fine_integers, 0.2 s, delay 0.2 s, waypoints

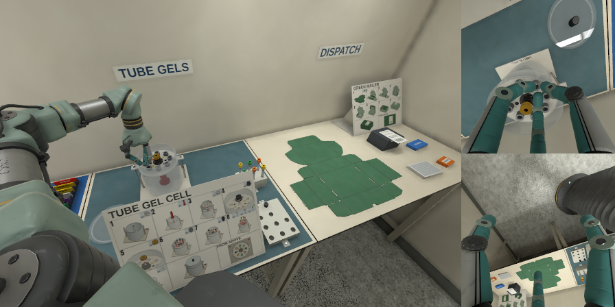R 308 -460 1345, 0 0 -100, 0 100 0, 142, tips 0 -82 147, 71 41 147, -71 41 147. L 367 616 1058, -11 -1 -99, -88 46 9, 10, tips 0 13 147, 11 -6 147, -11 -6 147. Base. Head 33 40. Camera 95 47 1549, 64 41 -65, 54 -84 0
30836,-45976,134535,-9,-31400,-11,14210,0,-8182,14668,7070,4080,14674,-7071,4081,14674,36669,61634,105798,15773,-26061,-721,963,0,1308,14688,1125,-646,14669,-1066,-631,14674,0,0,0,5718,7005

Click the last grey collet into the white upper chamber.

30815,-45951,134547,-16,-31411,-14,14210,0,-8180,14669,7068,4079,14675,-7068,4079,14675,37857,62006,105109,16522,-25141,-1020,0,0,469,14677,483,-234,14672,-341,-179,14682,2,-13,-8,5710,7005
